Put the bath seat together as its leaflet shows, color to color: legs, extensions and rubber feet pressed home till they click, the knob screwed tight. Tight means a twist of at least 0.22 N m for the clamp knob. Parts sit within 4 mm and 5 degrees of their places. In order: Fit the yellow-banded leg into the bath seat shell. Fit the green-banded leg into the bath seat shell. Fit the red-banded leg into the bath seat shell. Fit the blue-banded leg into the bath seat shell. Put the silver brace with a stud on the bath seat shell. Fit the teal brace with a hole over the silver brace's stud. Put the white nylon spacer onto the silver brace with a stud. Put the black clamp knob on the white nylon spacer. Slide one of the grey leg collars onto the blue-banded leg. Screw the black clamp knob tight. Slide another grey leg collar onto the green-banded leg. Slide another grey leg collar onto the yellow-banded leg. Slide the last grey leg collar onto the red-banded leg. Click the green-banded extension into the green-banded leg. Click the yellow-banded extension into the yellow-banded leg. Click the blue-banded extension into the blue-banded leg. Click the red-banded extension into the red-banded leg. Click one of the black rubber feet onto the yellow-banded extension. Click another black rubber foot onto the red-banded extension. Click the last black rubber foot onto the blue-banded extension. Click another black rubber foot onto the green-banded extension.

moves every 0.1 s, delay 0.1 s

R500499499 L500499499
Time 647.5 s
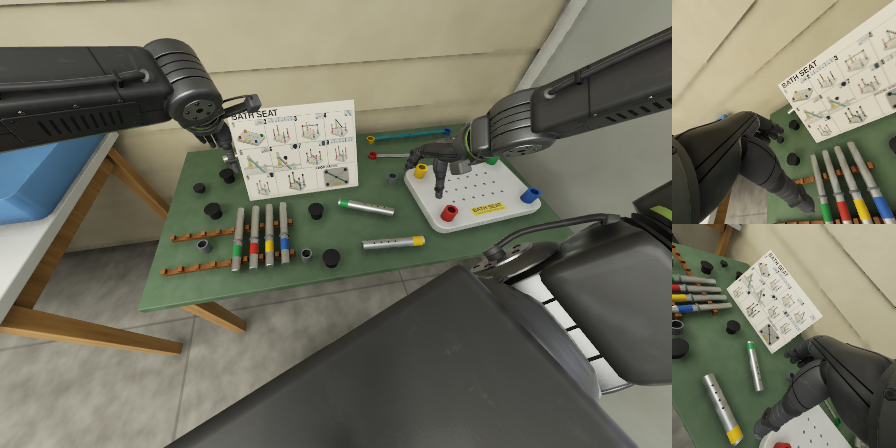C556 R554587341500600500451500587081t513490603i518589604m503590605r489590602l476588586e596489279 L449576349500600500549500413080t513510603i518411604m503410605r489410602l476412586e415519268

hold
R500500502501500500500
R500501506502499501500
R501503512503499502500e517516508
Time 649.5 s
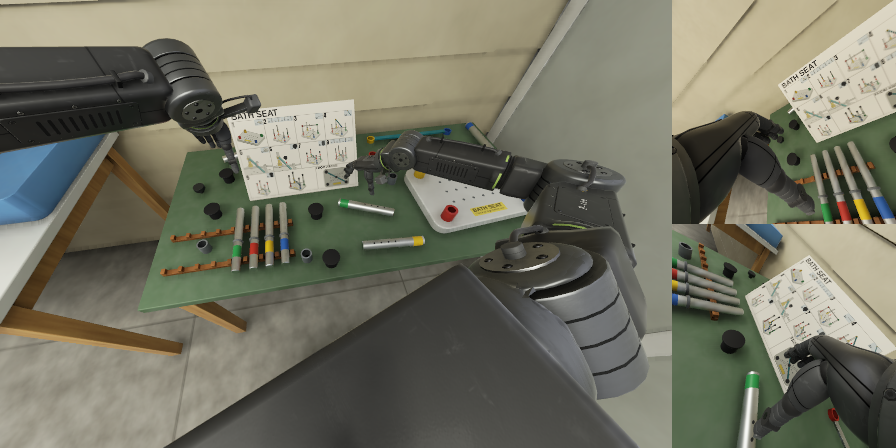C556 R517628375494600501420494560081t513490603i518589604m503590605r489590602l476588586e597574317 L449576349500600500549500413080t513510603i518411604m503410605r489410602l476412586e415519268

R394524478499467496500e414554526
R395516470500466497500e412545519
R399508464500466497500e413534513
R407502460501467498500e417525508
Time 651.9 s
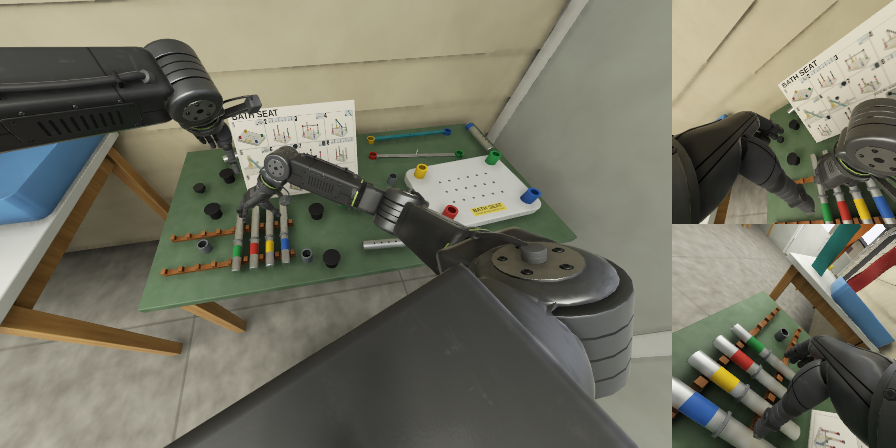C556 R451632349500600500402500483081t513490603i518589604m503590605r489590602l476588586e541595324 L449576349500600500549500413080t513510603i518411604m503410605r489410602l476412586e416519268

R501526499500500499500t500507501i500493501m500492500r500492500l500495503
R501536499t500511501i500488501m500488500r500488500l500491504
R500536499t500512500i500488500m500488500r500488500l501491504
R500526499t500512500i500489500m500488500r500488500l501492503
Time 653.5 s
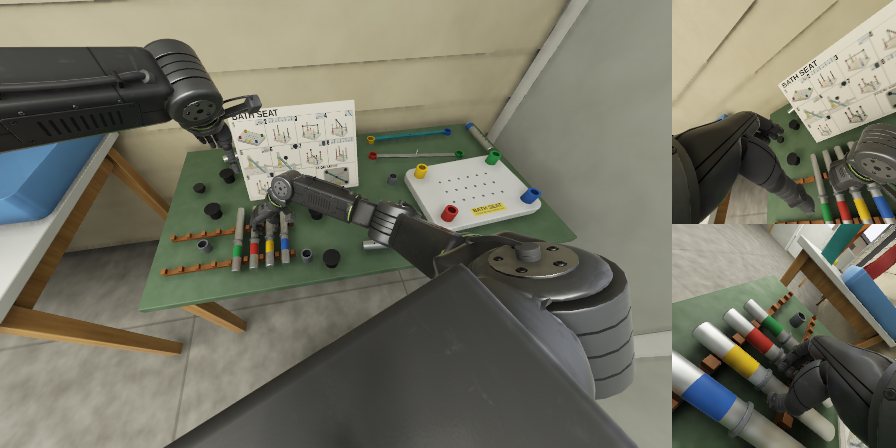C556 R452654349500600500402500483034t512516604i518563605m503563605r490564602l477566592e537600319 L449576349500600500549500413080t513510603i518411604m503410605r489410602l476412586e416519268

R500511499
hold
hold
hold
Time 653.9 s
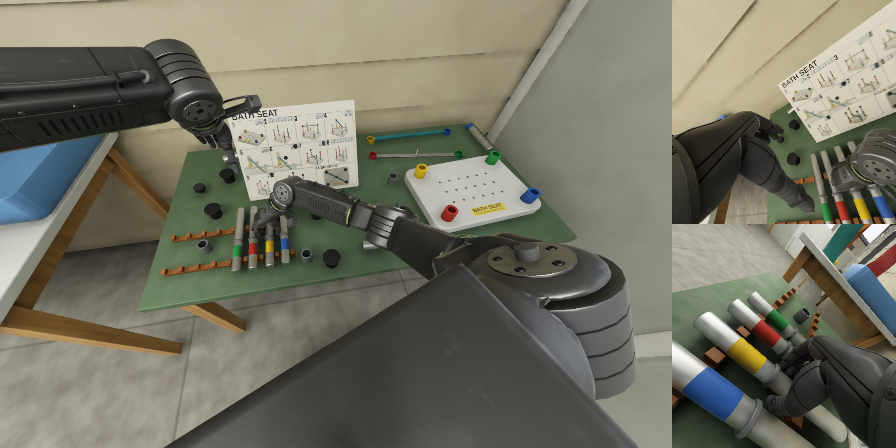C556 R451656349500600500402500483035t512516604i518563605m503563605r490564602l477566592e537601318 L449576349500600500549500413080t513510603i518411604m503410605r489410602l476412586e416519268

hold
Rt501505500i500496500m500496500r500495500l500495500
hold
Ri500496500m500496500r500495500l500495500
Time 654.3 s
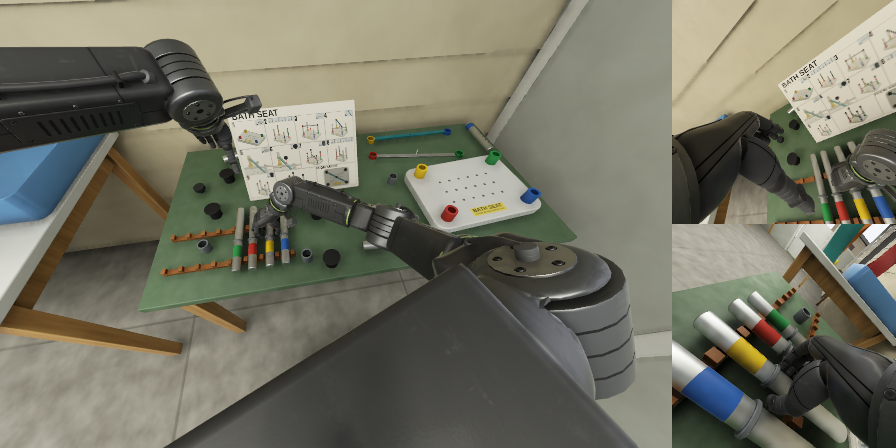C556 R451656349500600500402500483029t513519604i518560605m503561605r490560602l477562592e537601318 L449576349500600500549500413080t513510603i518411604m503410605r489410602l476412586e416519268

Rt500504500i500496500m500496500r500495500l500495500
Rt500503500i500496500m500496500r500495500l500495500
Rt500503500i500496500m500496500r500495500l500495500
Rt500499500i500496500m500496500r500499500l500495500
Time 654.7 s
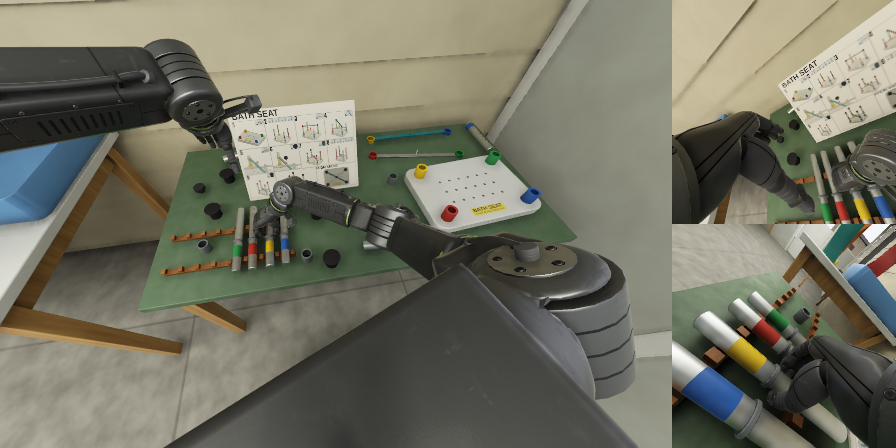C556 R451656349500600500402500483023t513521604i518556605m503556605r490556603l477557592e537601318 L449576349500600500549500413080t513510603i518411604m503410605r489410602l476412586e416519268

Rt500499500i500501500m500495500l500495500
Rt500506499i500498500m500499500r500498499l500497500
Rt501519495i500493498m500498499r500497499l500499500
Rt503529489i499487495m500495497r500496499
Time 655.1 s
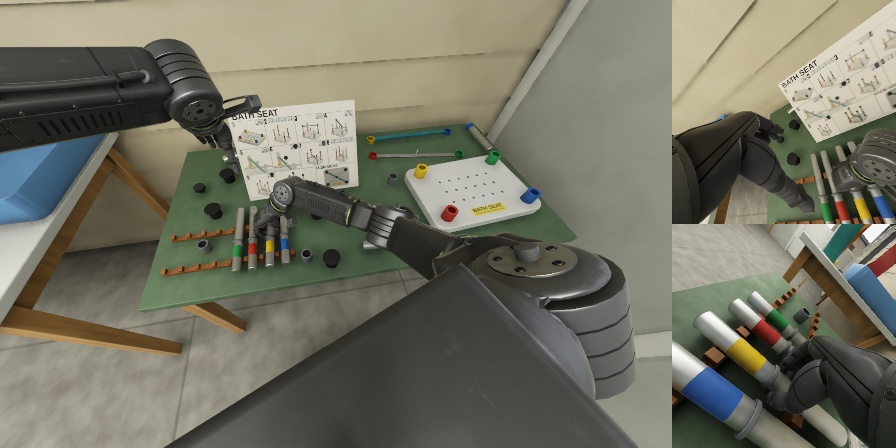C556 R451656349500600500402500483020t513523604i518555605m503555605r489555602l477552592e537601318 L449576349500600500549500413080t513510603i518411604m503410605r489410602l476412586e416519268

Rt503529489i499485495m500493497
R501497499t502528489i499484495m500491497r501496499l500499500
R501493499i500483495
R501489499i500483494r501495499
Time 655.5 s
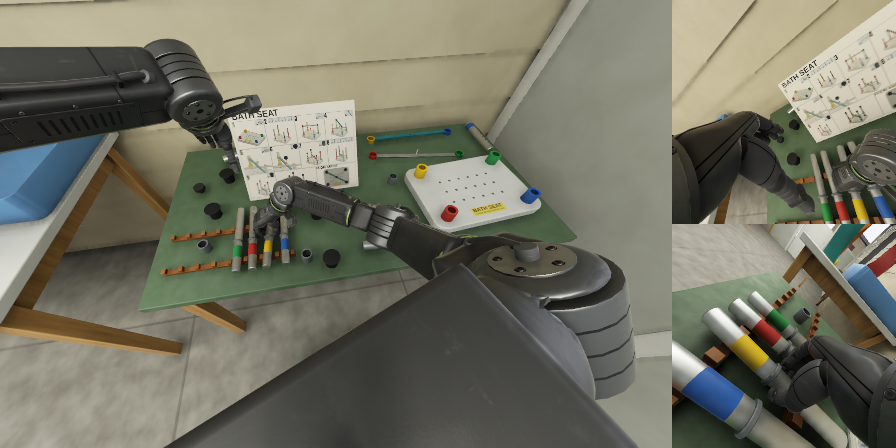C556 R452655349500600500402500482019t514524604i517555605m503555605r490554602l477551592e537601318 L449576349500600500549500413080t513510603i518411604m503410605r489410602l476412586e416519268

R500485499
R500479499
R500470499
R500465499
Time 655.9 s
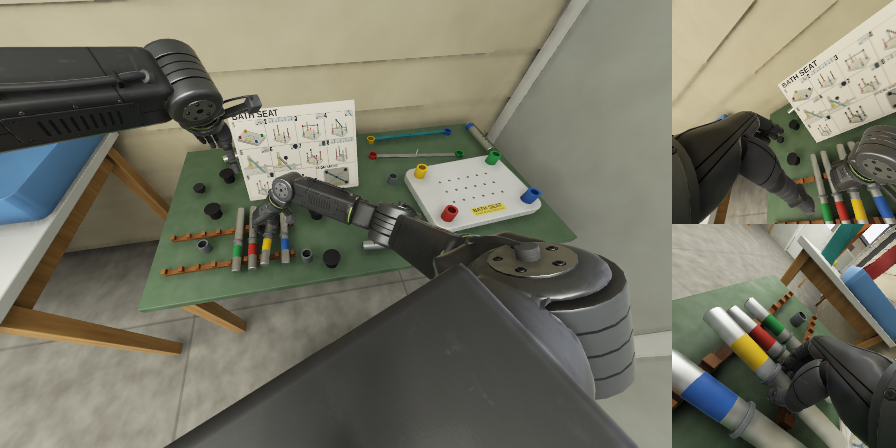C556 R452650349500600500402500483018t514524604i517555605m503554605r490553602l477551592e538600320 L449576349500600500549500413080t513510603i518411604m503410605r489410602l476412586e416519268

R500463499
R500470499
R501480499t500528488r500496499
hold
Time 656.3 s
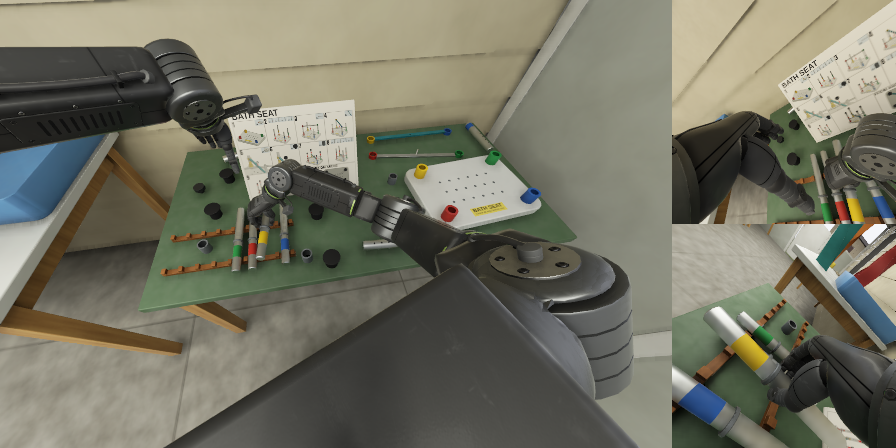C556 R451641349500600500402500483018t514523604i517555605m503554605r490553602l477551592e540597322 L449576349500600500549500413080t513510603i518411604m503410605r489410602l476412586e416519268

hold
hold
hold
hold
R506497502504502498500
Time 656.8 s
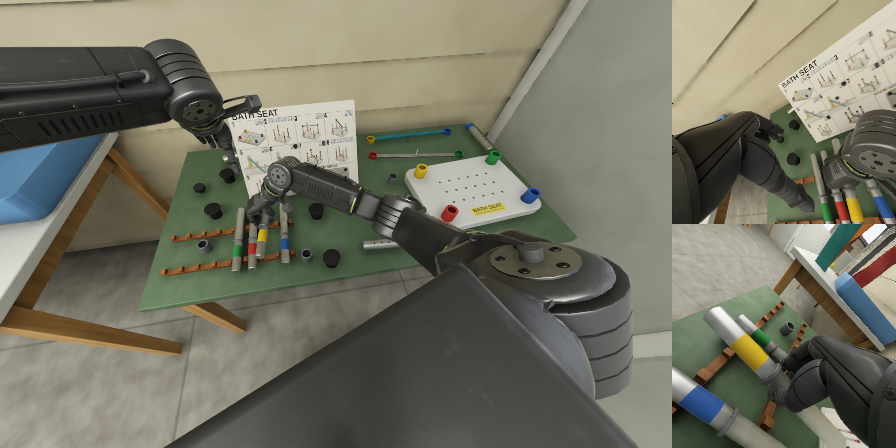C556 R452640349500600500402500483018t514524604i517555605m503554605r490553602l477551592e540597322 L449576349500600500549500413080t513510603i518411604m503410605r489410602l476412586e416519268

R513494505508505496500t499528488
R528490511514508493500
R542485517518510492500
R554482523520511491500
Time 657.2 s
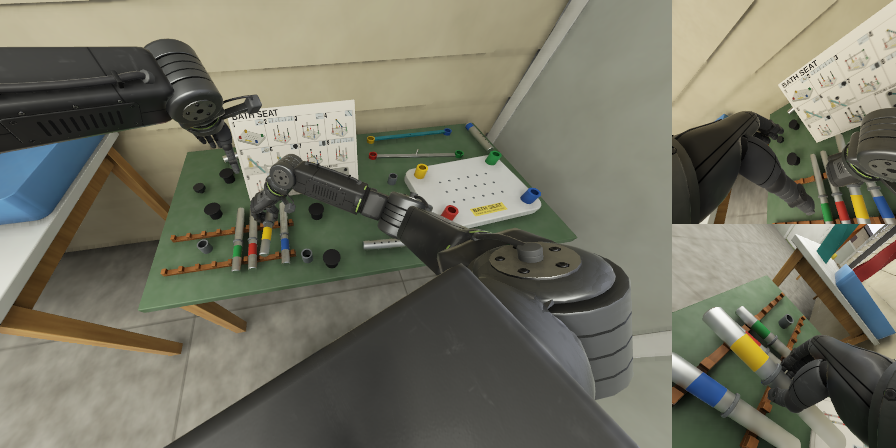C556 R458638353506599511401507490018t513524604i517555605m503554605r489553602l477551592e547597323 L449576349500600500549500413080t513510603i518411604m503410605r489410602l476412586e416519268

R561479526521512490500
R565479528521512490500
R566478529521512490500 L500499499
R567479530520511490500
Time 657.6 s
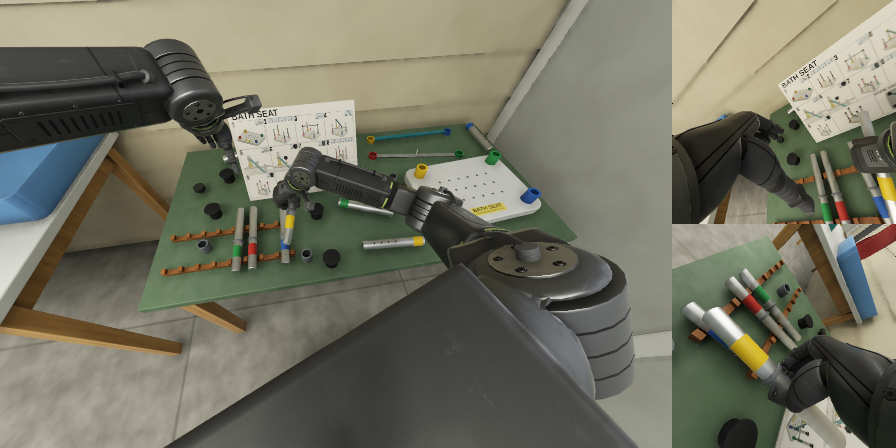C556 R478631362518593531402517505018t513524604i517555605m503554605r489553602l477551592e562593325 L449576349500600500549500413080t513510603i518411604m503410605r489410602l476412586e416519268

R567479530520511490500e546480500
R567480530520511490500t499527488m501492496r500495498
R567480530520512490500
R567480530519512490500
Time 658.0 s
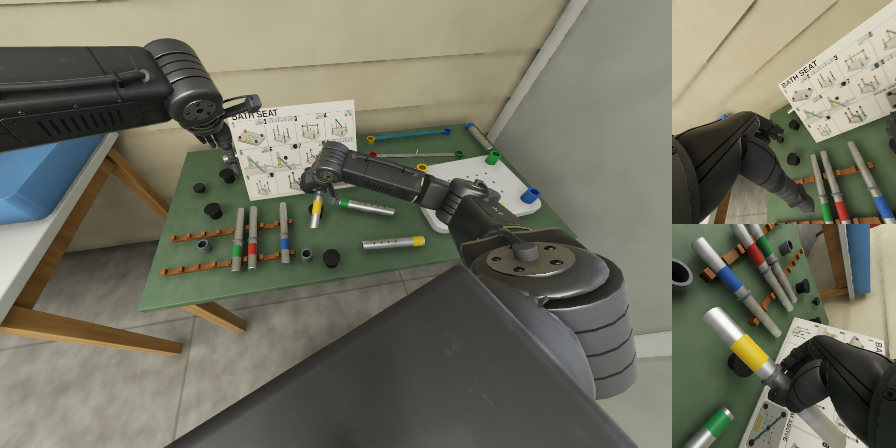C556 R501624374533581549406524523019t513523604i517555605m503554605r489553602l477551592e577587324 L449576349500600500549500413080t513510603i518411604m503410605r489410602l476412586e416519268

R567480530519511490500
R567481530519511490500
R567481531520511490500
R567482531520511490500
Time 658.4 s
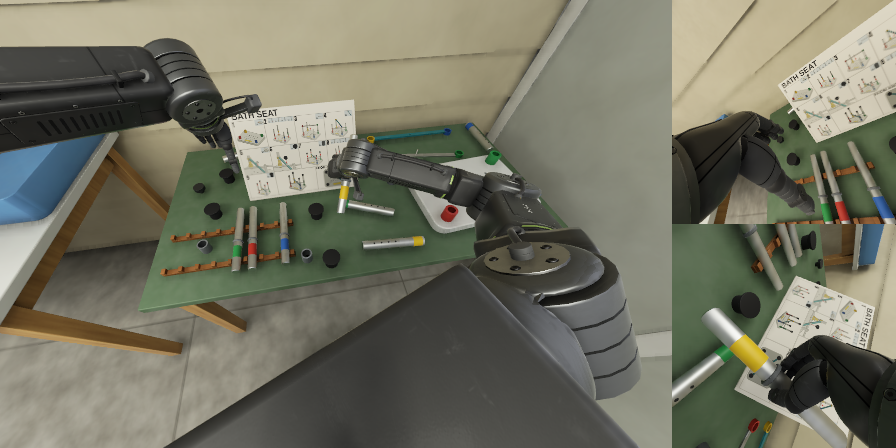C556 R522618384547566559412527539019t513523604i517555605m503554605r489553602l477551592e589581321 L449576349500600500549500413080t513510603i518411604m503410605r489410602l476412586e416519268

R567482531520511490500
R567483531520511490500
R567484531520511490500
R567485531520512490500
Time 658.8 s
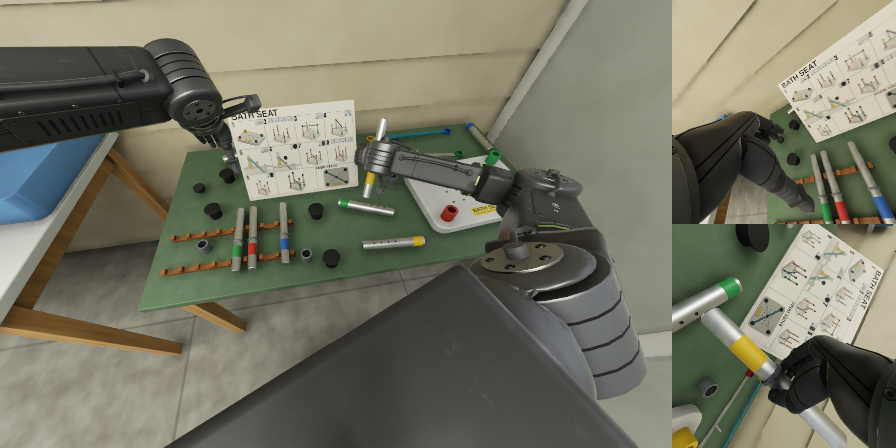C556 R541613393558550564419526553019t513523604i517555605m503554605r489553602l477551592e598575317 L449576349500600500549500413080t513510603i518411604m503410605r489410602l476412586e415519268

R568486531520512490500
R568488532521512490500
R567489532521512490500
R565492531521511490500e504498497
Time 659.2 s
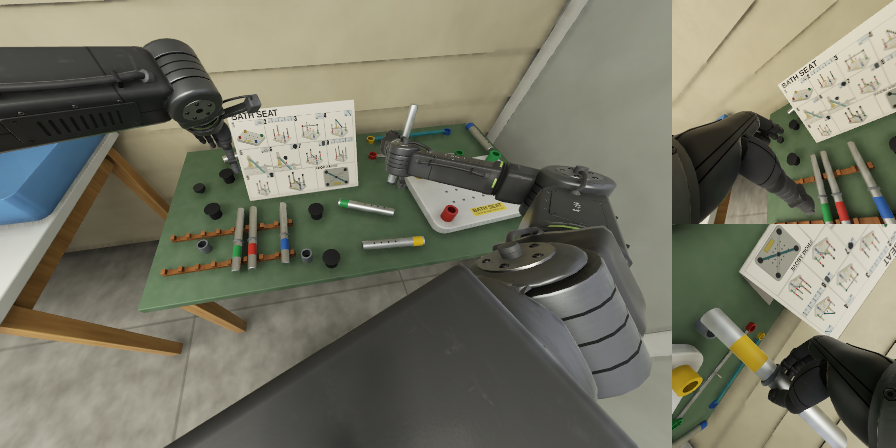C556 R562609403571529565429521568019t513523604i517555605m503554605r489553602l477551592e603571313 L449576349500600500549500413080t513510603i518411604m503410605r489410602l476412586e415519268

R561495529520511490500t498528489i500485495r501496499e500503499
R553499525519510490500
R544503520517509492500
R533506515514508493500
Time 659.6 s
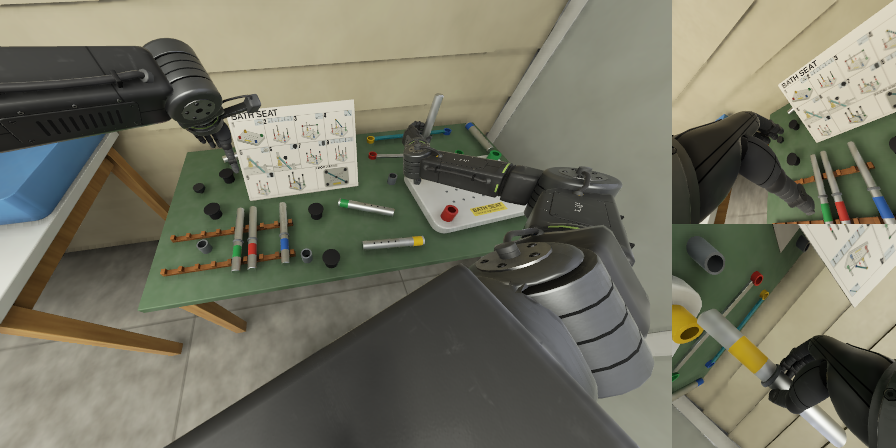C556 R580607412579509560439512579019t511523604i518554605m503554605r489554602l477551592e603572313 L449576349500600500549500413080t513510603i518411604m503410605r489410602l476412586e415519268

R523509510511506495500
R514511506508505496500
R508510503506503497500
R504506501504502498500t501529488m501492497
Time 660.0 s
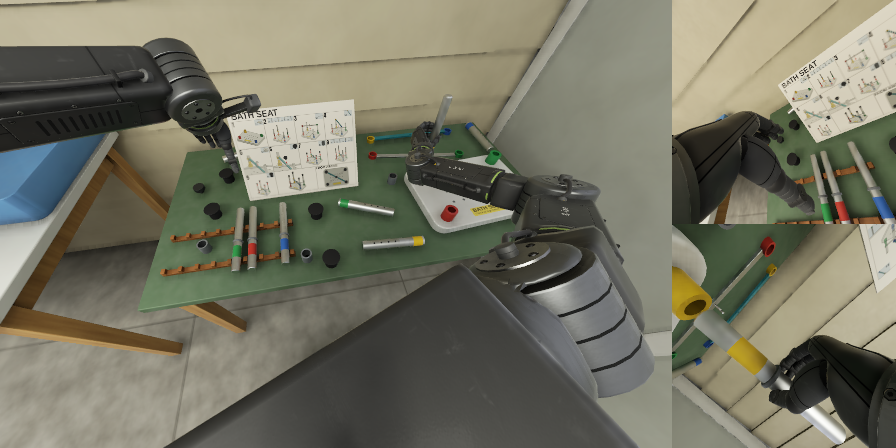C556 R586610415583499556445507583019t511523604i518554605m503554605r489554602l477551592e600577314 L449576349500600500549500413080t513510603i518411604m503410605r489410602l476412586e415519268

hold
hold
hold
hold
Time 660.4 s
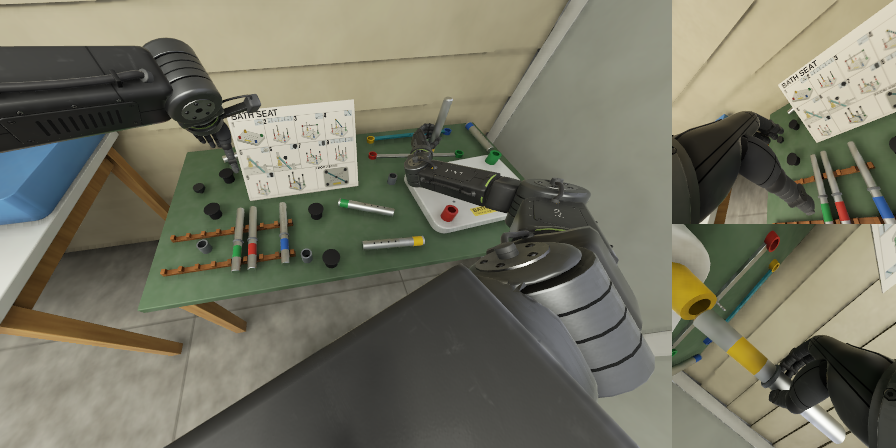C556 R587611415583497555445506583019t511523604i518554605m504554605r490554602l477551592e599578314 L449576349500600500549500413080t513510603i518411604m503410605r489410602l476412586e415519268

Rt502528489
hold
hold
R499498498
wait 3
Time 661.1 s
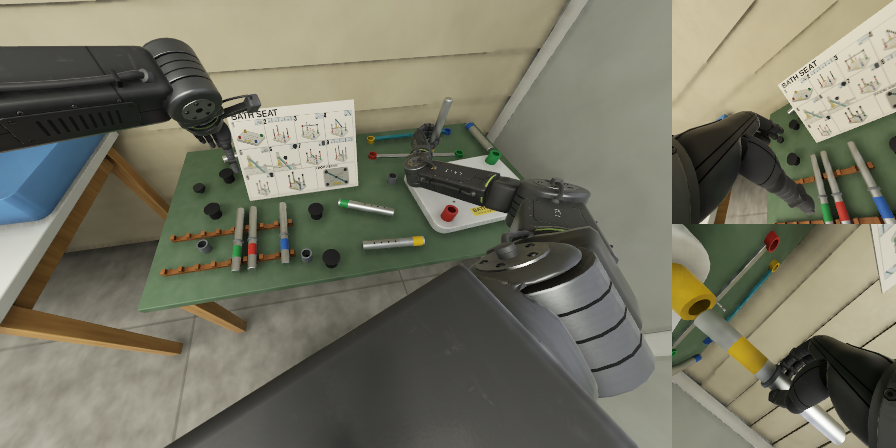C556 R587611415583497555445506583019t512523604i518554605m504554605r490554602l477551592e599578314 L449576349500600500549500413080t513510603i518411604m503410605r489410602l476412586e415519268

R499501499502500501500
R499503499504500502500t503529488i499486495r500494498
R499503499505500502500
R499502499
R500503499
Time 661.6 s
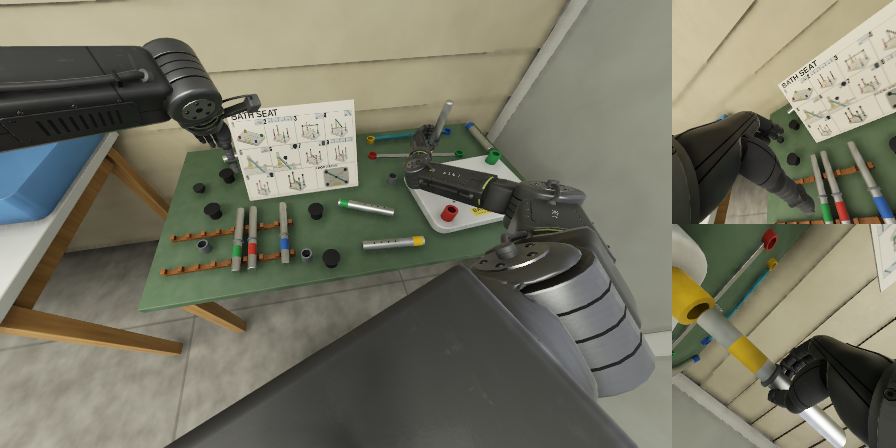C556 R586612415584496555445501584019t513523604i518554605m504554605r489553602l477551592e598580314 L449576349500600500549500413080t513510603i518411604m503410605r489410602l476412586e415519268

R500506498
R500509498
R500510498
R500508499
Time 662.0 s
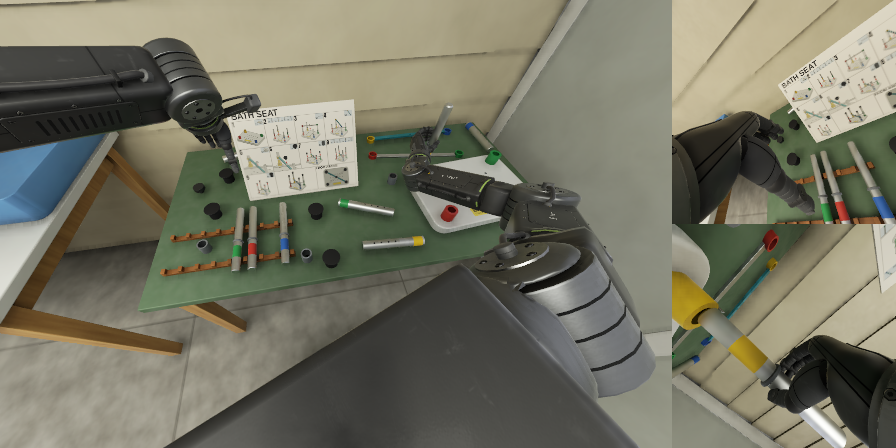C556 R587614415584496555445501584019t513523604i518554605m504554605r489553602l477551592e598581314 L449576349500600500549500413080t513510603i518411604m503410605r489410602l476412586e415519268

R499507499499500500500
hold
hold
hold
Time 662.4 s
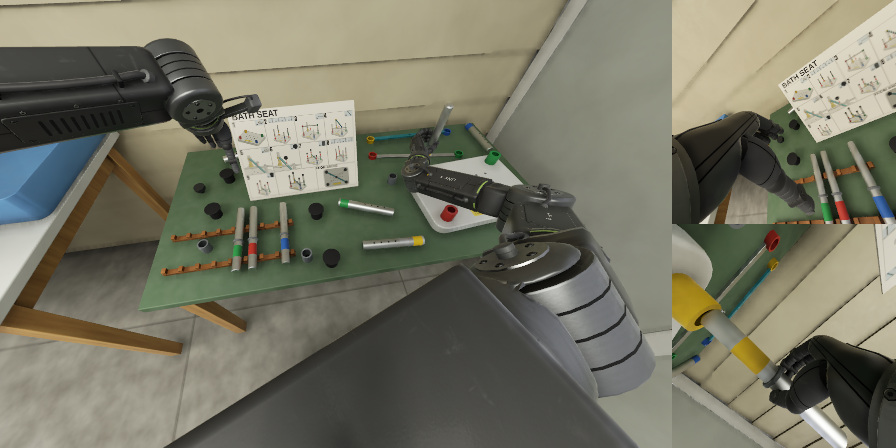C556 R587615416584496555445501584019t510523604i517554605m504554605r489553602l477551592e597582315 L449576349500600500549500413080t513510603i518411604m503410605r489410602l476412586e416519269

hold
R499500498
R499495498t506528489m500493497
R499491498
R499488499
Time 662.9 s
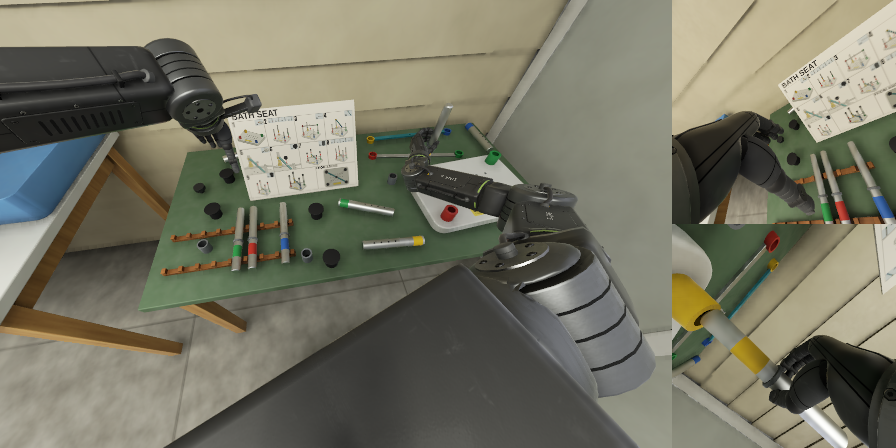C556 R587614415584496555445501584019t512523604i518554605m504554605r489553602l477551592e598581314 L449576349500600500549500413080t513510603i518411604m503410605r489410602l476412586e416519268

hold
R500491498
R500495498
hold
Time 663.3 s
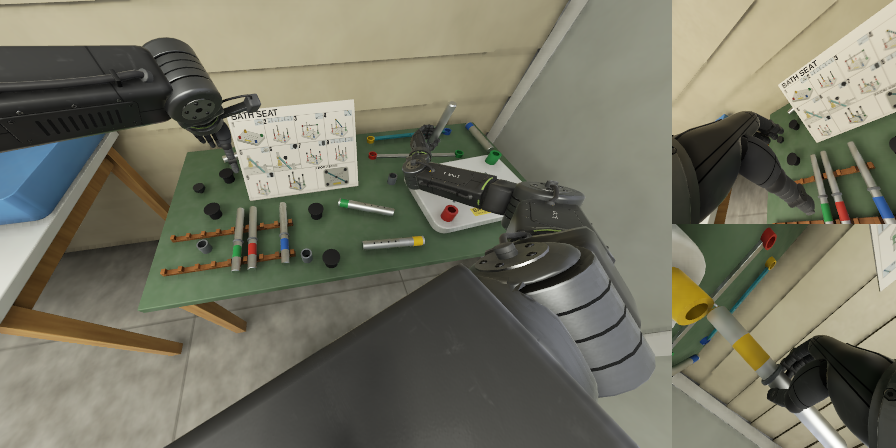C556 R587612415584496555445501584019t514523604i518555605m504554604r489552602l477551592e599580314 L449576349500600500549500413080t513510603i518411604m503410605r489410602l476412586e415519268

hold
R500499499497500498500
R500499499494500496500t501528488i499484494r501497499
R500499499492500494500
R500499499492500494500
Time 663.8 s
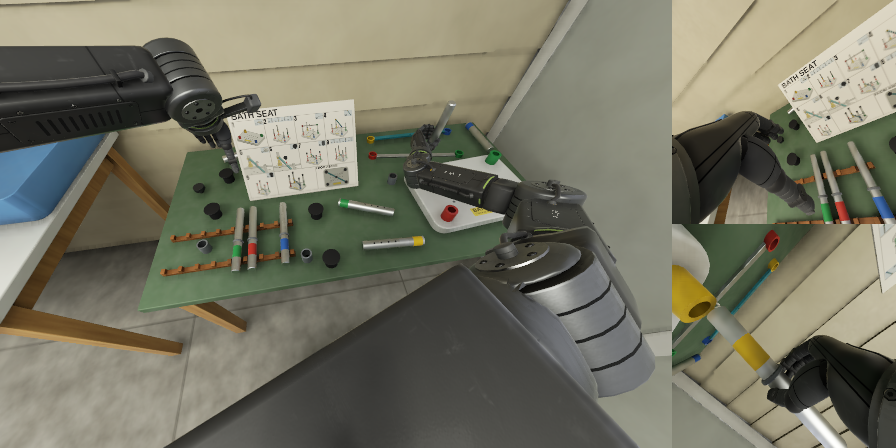C556 R587612415583496555446508583018t514523604i517555605m504554604r490552602l477551592e599579314 L449576349500600500549500413080t513510603i518411604m503410605r489410602l476412586e415519268

R500498499494500496500
hold
hold
R500499498
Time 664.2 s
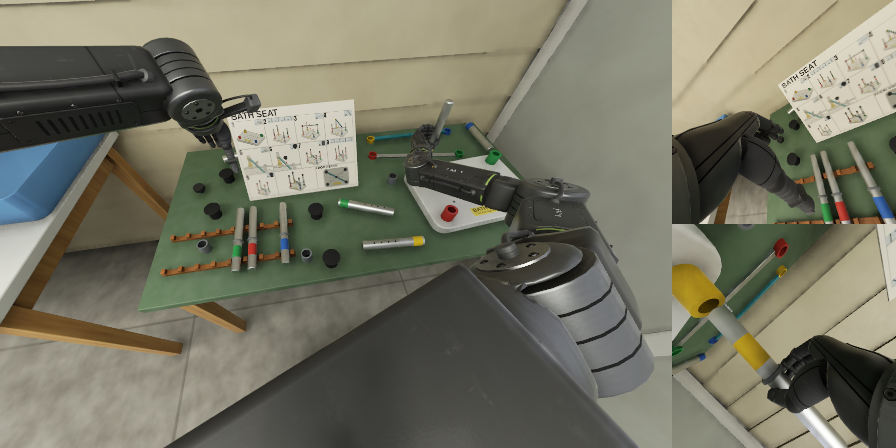C556 R587612415583496555446513583018t514523604i517555605m504554604r490552602l477551592e599578314 L449576349500600500549500413080t513510603i518411604m503410605r489410602l476412586e415519268

hold
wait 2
R500502499499500499500
R500506499498500499500
R500510499t500528489
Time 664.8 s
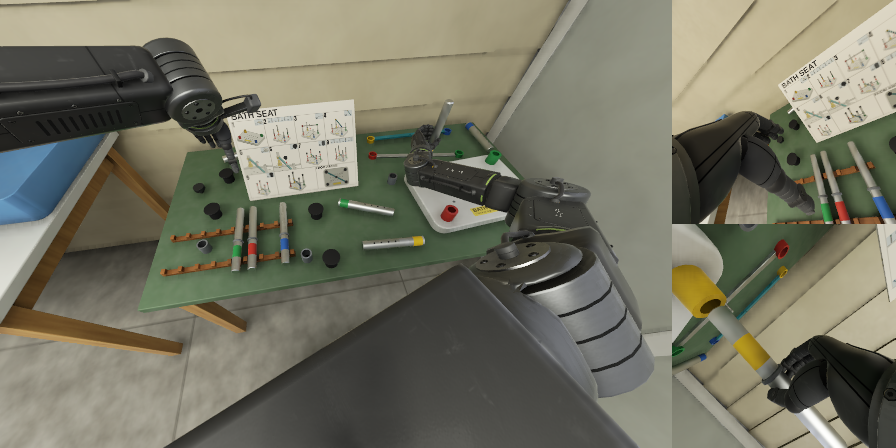C556 R587613415583496555446514583018t514523604i517555605m504554604r490552602l477551592e599578314 L449576349500600500549500413080t513510603i518411604m503410605r489410602l476412586e415519268

R500511499
R500509499
hold
hold
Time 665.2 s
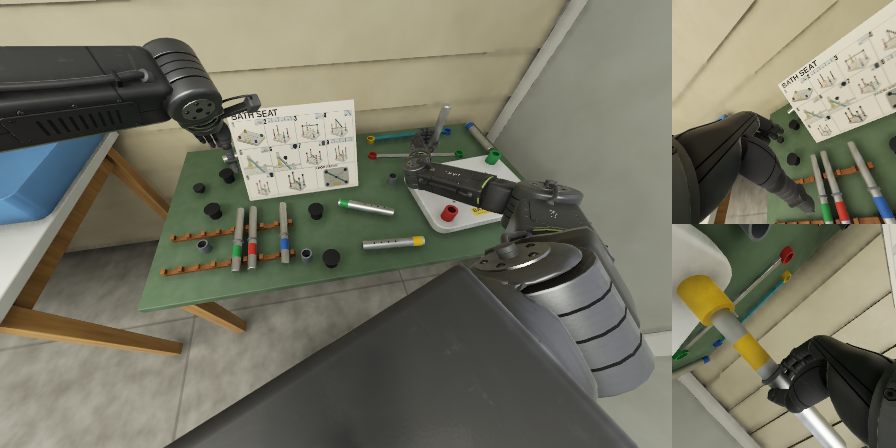C556 R587616415583497555446515583018t513523604i517555605m504554604r490552602l477551592e598580314 L449576349500600500549500413080t513510603i518411604m503410605r489410602l476412586e415519268

hold
hold
R499509498t501532485i500482493m500492497
R499519498t502535483i499480492m500491497r500496499
R499523498t502536482i499479492
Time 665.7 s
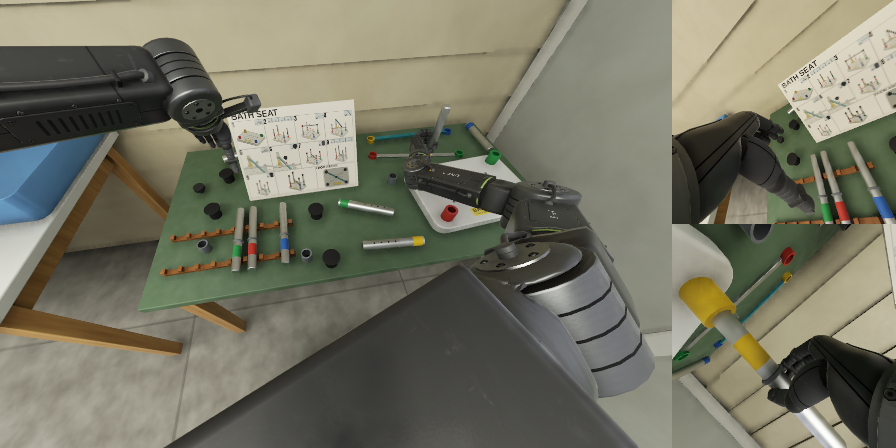C556 R587617415583497555446515583018t514523604i518555605m504554605r490552602l477551592e597581314 L449576349500600500549500413080t513510603i518411604m503410605r489410602l476412586e415519268

R499521499i499479491
R499516499m500490496
R500513499
R500511498
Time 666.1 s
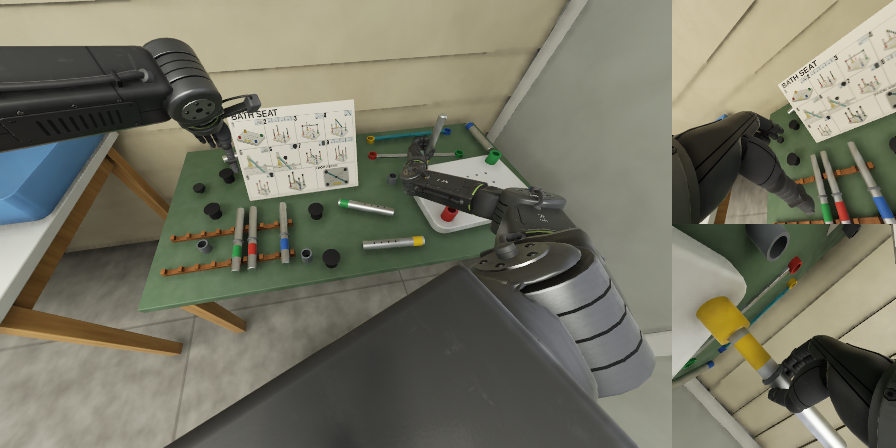C556 R587624415583497555446515583018t513524604i516555605m503554605r489552602l477551592e594585314 L449576349500600500549500413080t513510603i518411604m503410605r489410602l476412586e415519268

R499512498
R499512498
R500511499
Rt507537481i502480492
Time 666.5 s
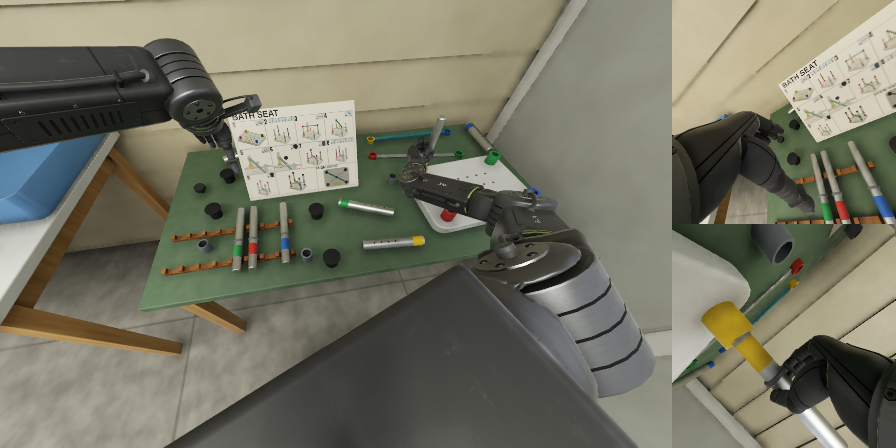C555 R587625416583496555446514583018t509524604i514555605m503554605r489553602l477551592e594586315 L449576349500600500549500413080t513510603i518411604m503410605r489410602l476412586e416519269

hold
hold
hold
R499504499
R499500499
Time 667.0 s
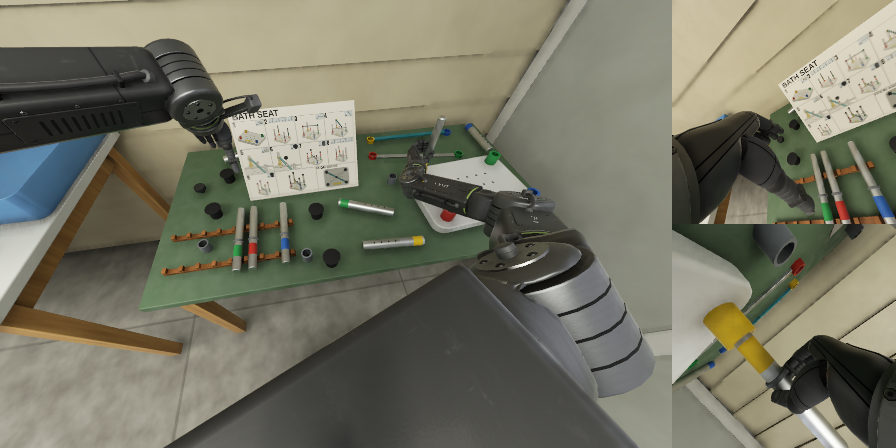C555 R588626416584496555446514583018t509524604i513555605m503554605r489553602l477551592e593586315 L449576350500600500549500413080t513510603i518411604m503410605r489410602l476412586e416520269

R499496499
R499494499
R499494499
hold
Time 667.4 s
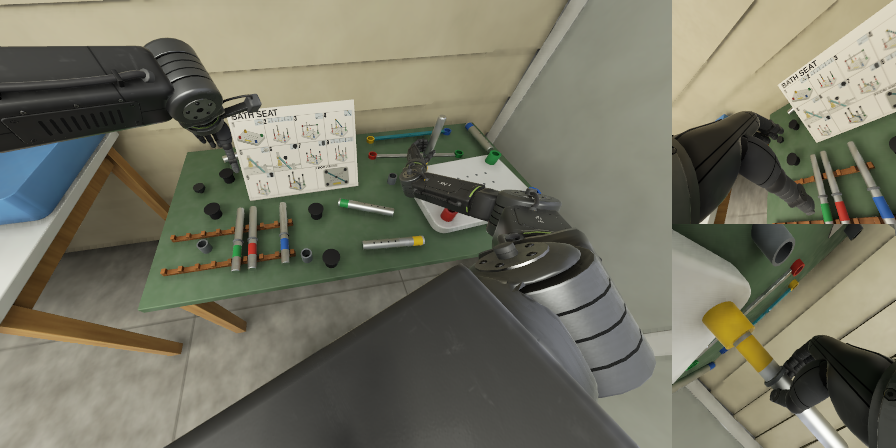C556 R587625415583497555446515583018t511524604i514555605m503554605r489553602l477551592e594585314 L449576349500600500549500413080t513510603i518411604m503410605r489410602l476412586e415519268

hold
hold
R499496498
Rt504536481
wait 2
